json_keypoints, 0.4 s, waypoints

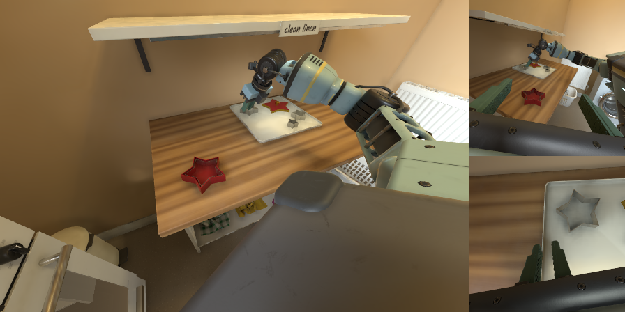R 590 -544 74, 48 -5 -88, -14 -99 -2, 17. L 425 81 245, 4 -100 -7, -100 -4 -7, 110. Camera 191 -59 393, 50 -51 -70, -72 -70 0
{"right": {"points": [533.1, -537.7, 179.0, 593.2, -525.2, 74.2, 587.8, -562.1, 73.4]}, "left": {"points": [420.3, 200.9, 253.1, 360.5, 78.8, 240.4, 490.1, 83.7, 249.1]}}

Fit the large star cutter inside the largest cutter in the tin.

{"right": {"points": [559.2, -607.4, 172.2, 620.6, -596.2, 68.0, 615.2, -633.2, 67.6]}, "left": {"points": [420.1, 201.0, 253.2, 360.3, 79.0, 240.4, 489.9, 83.8, 249.2]}}
